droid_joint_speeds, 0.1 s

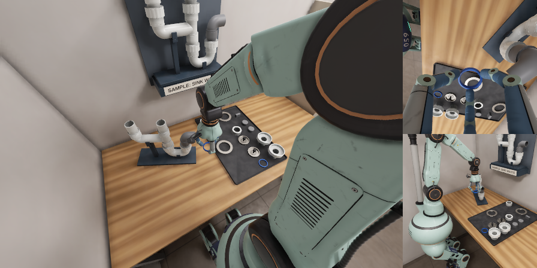R joints 2 0 126 0 46 13, 333 -16 204, -1 0 -100, 96 -27 -1, 44, tips 0 -30 147, 26 16 147, -26 15 146. Torso joints 246. Base. Camera 41 174 708, 56 -30 -78, -47 -88 0

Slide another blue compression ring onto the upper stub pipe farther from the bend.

[-0.37, 0.08, -0.57, -0.06, 0.50, 0.21, 0.79, 0.000, 0.000, 0.000, 0.000, 0.000, 0.000, 0.000, 0.000, 0.000, 0.000, 0.000, 0.000, 0.00]
